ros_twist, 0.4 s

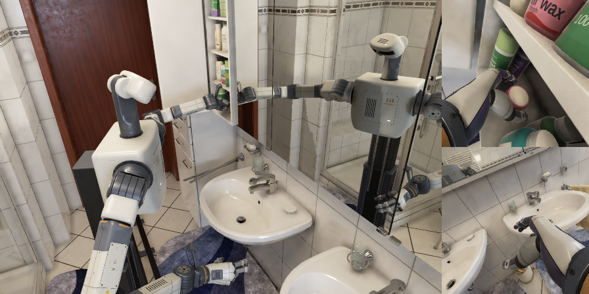R 379 -143 142, 41 78 -46, 91 -39 15, 84, tips 15 -3 124, 23 96 126, 6 97 126, -10 40 66, -21 39 59. L 456 809 424, 84 25 -49, 32 -95 5, 78, tips 14 0 125, 23 -92 126, 6 -94 126, -10 -41 59, -21 -39 53. Base. Camera 346 -1011 1066, 1 89 -45, 100 -4 -5

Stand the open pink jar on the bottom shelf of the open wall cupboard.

right_twist: {linear: {x: 0.000, y: 0.000, z: 0.000}, angular: {x: 0.00, y: 0.00, z: 0.00}}
right_gripper: {position: 0.084}
right_thumb: {thumb_x: 0.000, thumb_y: 0.000, thumb_z: 0.000}
right_index: {index_x: 0.000, index_y: 0.000, index_z: 0.000}
right_middle: {middle_x: 0.000, middle_y: 0.000, middle_z: 0.000}
right_ring: {ring_x: 0.000, ring_y: 0.000, ring_z: 0.000}
right_little: {little_x: 0.000, little_y: 0.000, little_z: 0.000}
left_twist: {linear: {x: -0.024, y: -0.010, z: 0.012}, angular: {x: 0.00, y: 0.00, z: 0.00}}
left_gripper: {position: 0.077}
left_thumb: {thumb_x: 0.002, thumb_y: -0.004, thumb_z: 0.000}
left_index: {index_x: 0.000, index_y: 0.000, index_z: 0.000}
left_middle: {middle_x: 0.000, middle_y: 0.005, middle_z: -0.002}
left_ring: {ring_x: 0.000, ring_y: 0.003, ring_z: 0.016}
left_little: {little_x: -0.001, little_y: 0.000, little_z: 0.006}
cmd_vel: {linear: {x: 0.000, y: 0.000}, angular: {z: 0.000}}
